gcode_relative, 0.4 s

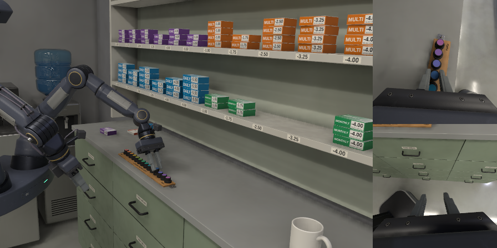R 489 -277 95, 32 38 -87, 76 -65 0, 42. L 657 82 39, 39 -37 -84, -69 -72 0, 21. Camera 941 -1275 548, -12 97 -23, 99 13 4

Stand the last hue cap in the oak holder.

T2 G91 G1 X0.4 Y0.1 Z-4.7 A0.0 B0.0 C0.0 S41.6
